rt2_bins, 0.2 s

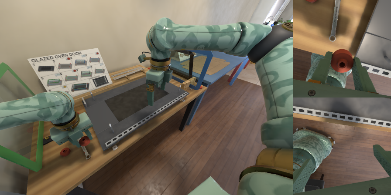R 453 -221 270, 0 -1 -100, 57 -82 0, 110. L 471 113 125, 0 0 -100, 29 -96 0, 37. Base. Head -26 40. Camera 178 -37 529, 69 -33 -65, -44 -90 0

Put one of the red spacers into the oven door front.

0 128 128 128 128 128 128 0 140 98 144 129 129 139 181 128 128 128 128 128
